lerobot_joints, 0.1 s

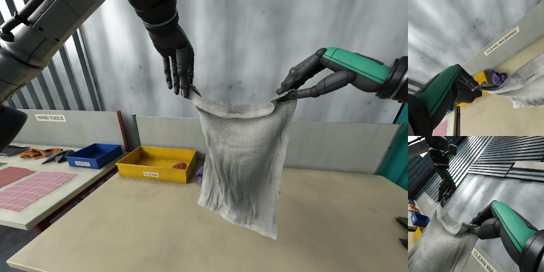R joints 157 74 -127 120 158 -12 -41, 463 -116 1382, 52 66 -53, 33 42 85, 0, tips 15 36 126, 22 51 126, 4 48 126, -12 47 122, -28 49 109. L joints 121 36 -64 97 74 -104 55, 473 111 1384, 20 0 -98, -98 0 -20, 0, tips 15 -38 125, 19 -53 126, 4 -49 126, -12 -47 122, -28 -49 109. Torso joints 304. Base. Head 9 17. Camera 123 14 1400, 92 14 -36, 15 -99 -1
{"right_j1.pos": 156.8, "right_j2.pos": 74.4, "right_j3.pos": -127.0, "right_j4.pos": 120.1, "right_j5.pos": 157.7, "right_j6.pos": -12.0, "right_j7.pos": -40.9, "right_grip.pos": 0, "right_thumb_x.pos": 15.5, "right_thumb_y.pos": 36.1, "right_thumb_z.pos": 125.9, "right_index_x.pos": 21.9, "right_index_y.pos": 50.9, "right_index_z.pos": 125.9, "right_middle_x.pos": 4.2, "right_middle_y.pos": 48.0, "right_middle_z.pos": 125.7, "right_ring_x.pos": -12.2, "right_ring_y.pos": 46.8, "right_ring_z.pos": 121.9, "right_little_x.pos": -28.0, "right_little_y.pos": 49.3, "right_little_z.pos": 109.2, "left_j1.pos": 120.5, "left_j2.pos": 36.1, "left_j3.pos": -63.9, "left_j4.pos": 96.8, "left_j5.pos": 73.8, "left_j6.pos": -104.0, "left_j7.pos": 54.7, "left_grip.pos": 0, "left_thumb_x.pos": 15.2, "left_thumb_y.pos": -38.3, "left_thumb_z.pos": 125.4, "left_index_x.pos": 19.1, "left_index_y.pos": -53.3, "left_index_z.pos": 126.4, "left_middle_x.pos": 4.0, "left_middle_y.pos": -48.9, "left_middle_z.pos": 126.3, "left_ring_x.pos": -12.1, "left_ring_y.pos": -47.1, "left_ring_z.pos": 121.5, "left_little_x.pos": -28.0, "left_little_y.pos": -49.1, "left_little_z.pos": 109.4, "t1.pos": 304.4, "forward.pos": 0.0, "left.pos": 0.0, "turn_left.pos": 0.0, "pan.pos": 8.7, "tilt.pos": 17.2}

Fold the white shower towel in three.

{"right_j1.pos": 158.2, "right_j2.pos": 74.3, "right_j3.pos": -128.0, "right_j4.pos": 120.2, "right_j5.pos": 157.1, "right_j6.pos": -12.4, "right_j7.pos": -39.9, "right_grip.pos": 0, "right_thumb_x.pos": 17.3, "right_thumb_y.pos": 62.7, "right_thumb_z.pos": 115.9, "right_index_x.pos": 19.7, "right_index_y.pos": 37.0, "right_index_z.pos": 120.4, "right_middle_x.pos": 4.7, "right_middle_y.pos": 42.0, "right_middle_z.pos": 122.6, "right_ring_x.pos": -12.2, "right_ring_y.pos": 47.3, "right_ring_z.pos": 121.9, "right_little_x.pos": -27.8, "right_little_y.pos": 50.0, "right_little_z.pos": 109.1, "left_j1.pos": 120.6, "left_j2.pos": 36.1, "left_j3.pos": -63.8, "left_j4.pos": 96.9, "left_j5.pos": 73.9, "left_j6.pos": -104.2, "left_j7.pos": 54.8, "left_grip.pos": 0, "left_thumb_x.pos": 17.8, "left_thumb_y.pos": -63.2, "left_thumb_z.pos": 115.2, "left_index_x.pos": 19.6, "left_index_y.pos": -36.6, "left_index_z.pos": 119.8, "left_middle_x.pos": 4.8, "left_middle_y.pos": -41.3, "left_middle_z.pos": 122.1, "left_ring_x.pos": -12.1, "left_ring_y.pos": -47.1, "left_ring_z.pos": 121.5, "left_little_x.pos": -27.7, "left_little_y.pos": -49.4, "left_little_z.pos": 109.4, "t1.pos": 304.4, "forward.pos": 0.0, "left.pos": 0.0, "turn_left.pos": 0.0, "pan.pos": 8.8, "tilt.pos": 17.3}
